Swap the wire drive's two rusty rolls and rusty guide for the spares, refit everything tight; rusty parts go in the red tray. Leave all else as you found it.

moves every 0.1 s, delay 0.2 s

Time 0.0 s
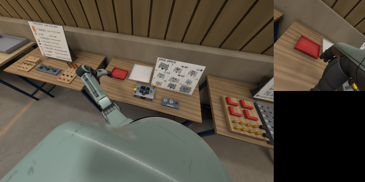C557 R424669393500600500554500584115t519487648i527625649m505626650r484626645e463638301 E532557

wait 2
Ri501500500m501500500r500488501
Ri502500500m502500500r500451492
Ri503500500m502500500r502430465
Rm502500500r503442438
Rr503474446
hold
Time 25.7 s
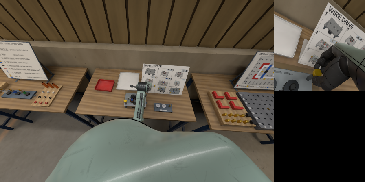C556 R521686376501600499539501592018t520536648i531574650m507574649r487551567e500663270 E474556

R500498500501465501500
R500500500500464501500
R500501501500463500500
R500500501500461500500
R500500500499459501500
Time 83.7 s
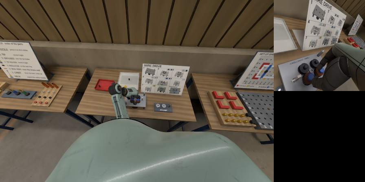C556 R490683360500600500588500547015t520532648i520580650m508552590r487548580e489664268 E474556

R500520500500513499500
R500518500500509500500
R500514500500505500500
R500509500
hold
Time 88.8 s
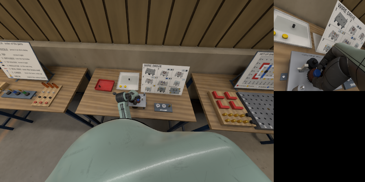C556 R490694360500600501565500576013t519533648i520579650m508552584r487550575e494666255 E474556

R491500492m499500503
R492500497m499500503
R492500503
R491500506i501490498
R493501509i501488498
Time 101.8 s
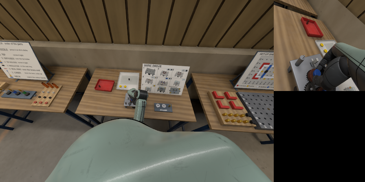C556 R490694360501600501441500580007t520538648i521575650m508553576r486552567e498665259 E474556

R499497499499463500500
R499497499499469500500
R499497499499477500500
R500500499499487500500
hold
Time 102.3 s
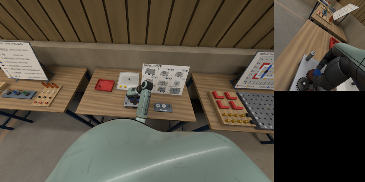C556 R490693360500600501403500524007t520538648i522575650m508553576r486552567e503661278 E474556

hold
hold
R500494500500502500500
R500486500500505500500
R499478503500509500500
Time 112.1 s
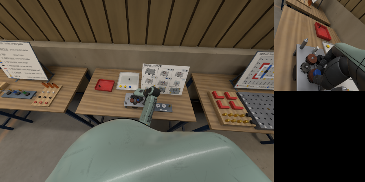C556 R505694359500600500423499564007t518538649i521575650m508554576r486551568e503664267 E474556

Ri499500500
Rt500499500i500502500
Rt500495499i499505499m500500502r500499502
Rt501495499m500498505r500499506
Rt501498500i500502500m500498509r500497508
Ri500498500m500499505r500498508
R505500497m500500503r500499506
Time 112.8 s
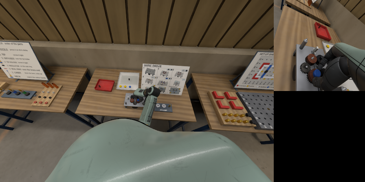C556 R505694359500600500423499564015t519533648i520581650m508554578r486550570e503664267 E474556

R510500495t500501500i500498500m500500503
R507500493
R500500491i500495500m500500503
R497501489499500499500i501491499m499500503
R496501488i501489499
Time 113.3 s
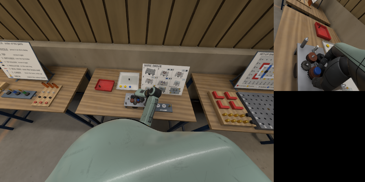C556 R508694357499600501423499564017t519533649i520586651m508552586r486549579e504664266 E474556

R487500499i502487498
R478500514i502487498
R485501517i500496499
R500501511i499503500
R507500508t498504499m500500501
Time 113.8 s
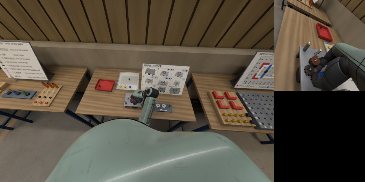C556 R500694359501600500423501564012t520532649i521574650m508552589r486549579e502664267 E474556

R508501509t496505499i500504501
R507501512t494507499
R506500513t493509498i500501500
R512500503t493512498
R521500487t497512498
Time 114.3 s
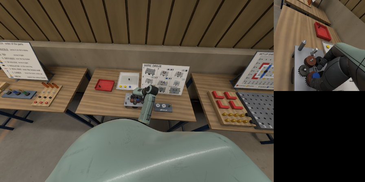C556 R503694362500600499423501564020t523526650i521578650m508552590r486549579e503663270 E474556

R515500481t501503499
R501499487t502498500
R493501491t503496501
R491501490499499500500i501491499
R493500487i502489498
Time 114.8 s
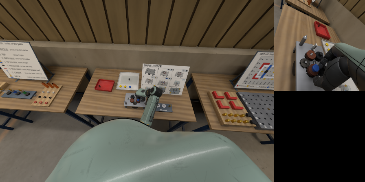C556 R509694358500600501423500564014t518536648i519586651m508552590r486549579e503664267 E474556

R495500487i502488498
R488501498i502486498
R478501514i501487498
R484500518i500496499
R499500512i499504501
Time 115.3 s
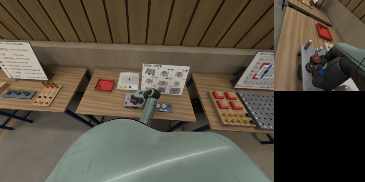C556 R504694355500600500423500564012t519534649i521577650m508552590r486549579e502664264 E474556

R508500508t498503499i499506501
R509500509t495505499i499505501
R507500512t493505498
R506500514t492508498
R512500503t493511498
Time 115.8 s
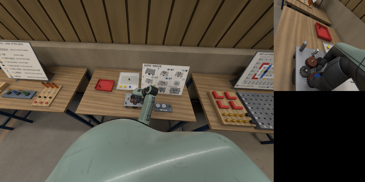C556 R503694361500600499423501564017t525528650i521577650m508552590r486549579e503663269 E474556

R521500487t496512498
R515500482t500503500
R501499488t503498501
R493501491t503496501
R491502489i501491498
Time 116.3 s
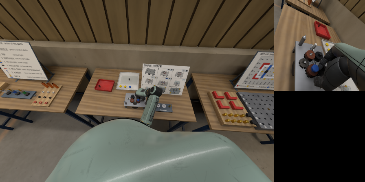C556 R510694359500600500423500564011t516537648i520583651m508552590r486549579e505663268 E474556

R492500487i502489498
R494499487i502487498
R488499498i502487497
R479500514i501488497
R485501518i500497499
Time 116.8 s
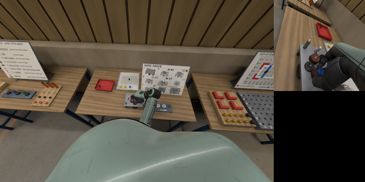C556 R506694354500600500423500564015t519534649i520583651m508552590r486549579e503664263 E474556

R499501512i499504501
R507500508i499506502
R509500509t496505499
R507500513t494506499
R506501514t493508498
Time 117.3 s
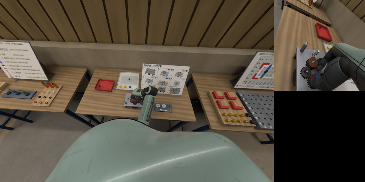C556 R502694361500600499423501564016t525529650i521577650m508552590r486549579e503663269 E474556

R512500502t493511498
R521500486t496512498
R515500482t500503500
R501500488t503498501
R493501491t503496501
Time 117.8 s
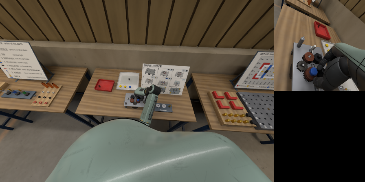C556 R509694360500600500423500563009t516536648i521578650m508552590r486549579e505663269 E474556

R491501490i501491498
R492500487i502489498
R494500487i502487498
R488500498i502486498
R479500514i501488498
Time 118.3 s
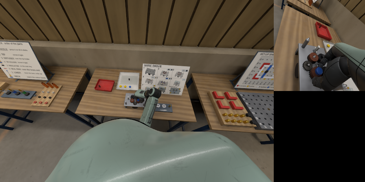C556 R507694355500600500423500564016t519534649i519586651m508552590r486549579e503664264 E474556

R485500518i500497499
R499500512i499504501
R507500508i499506501
R509500509t495505499
R508500512t493506498
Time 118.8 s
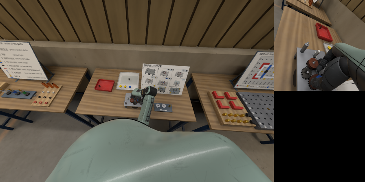C556 R501694359501600499423501564014t523529650i521574649m508552590r486549579e502664267 E474556

R506501514t492508498
R512500503t493511497i500501500
R521500486t497511498
R515500482t501503499
R500499488t503498501
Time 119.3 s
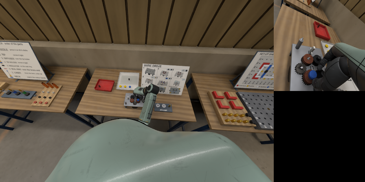C556 R506694363500600500423500563012t517534648i521578650m508552590r486549579e504663270 E474556

R493500491t503496501
R491501490i501491499
R493500489i502489499
R496500491i502488498
R495500498i502486497
